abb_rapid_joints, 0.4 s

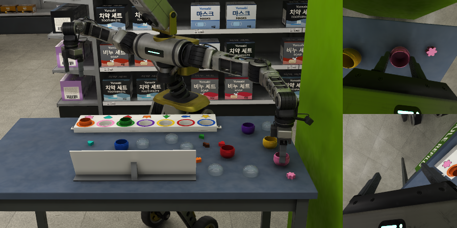R joints 142 77 -125 122 -73 98 -135, 331 -330 173, 0 0 -100, 4 100 0, 110. L joints 111 95 -115 49 91 -86 -104, 234 740 38, 0 0 -100, 85 52 0, 53. Torso joints 372. Base. Camera 1517 1392 779, -68 -63 -38, -67 74 -2
T_ROB_R: MoveAbsJ [142.4,77.4,-124.9,122.3,-72.7,98.4,-134.7], vmax, fine, tool0;
T_ROB_R: g_MoveTo 110.0;
T_ROB_L: MoveAbsJ [111.1,94.7,-114.8,48.8,91.1,-86.1,-104.2], vmax, fine, tool0;
T_ROB_L: g_MoveTo 52.7;
Set_torso [372.0];
Set_base [0.0,0.0,0.0];

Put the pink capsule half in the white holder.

T_ROB_L: MoveAbsJ [114.1,99.9,-103.2,64.8,81.7,-97.7,-94.5], vmax, fine, tool0;
T_ROB_L: g_MoveTo 49.4;
Set_base [-0.1,0.0,0.0];
